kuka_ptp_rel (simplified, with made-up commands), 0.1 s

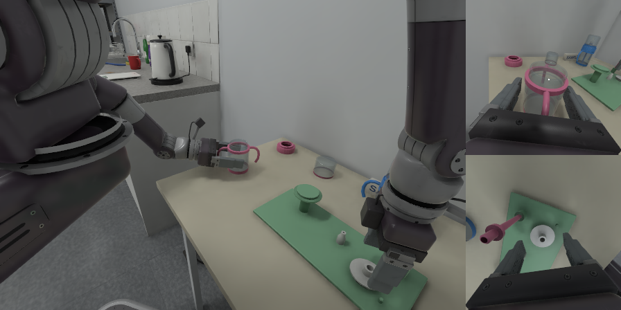R joints 73 55 12 91 0 22 -154, 186 -598 62, 0 -1 -100, -99 15 0, 76. L joints -38 77 55 15 -41 -53 -159, 471 -280 54, 33 -93 -18, -94 -34 0, 84. Torso joints 758. Base. Camera -95 -421 399, 83 23 -51, 27 -96 0

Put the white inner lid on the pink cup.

R: PTP_REL {A1 -0.14, A2 0.76, A3 0.32, A4 -0.35, A5 0.05, A6 -0.97, A7 0.10}
R: GRIP(46.8)
L: GRIP(66.3)
